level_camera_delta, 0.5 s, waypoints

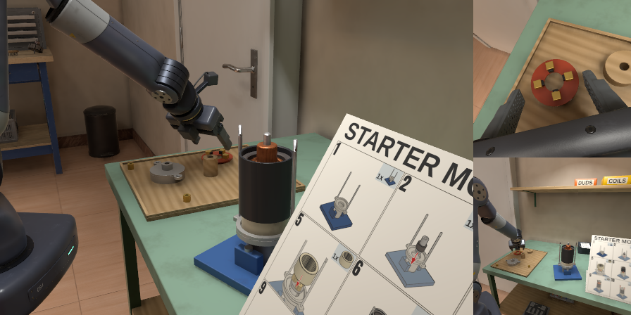R -61 332 995, 32 74 59, 87 0 -48, 76. Camera 394, 0 35 94, 100 1 0

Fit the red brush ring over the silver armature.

R512529521500500500493
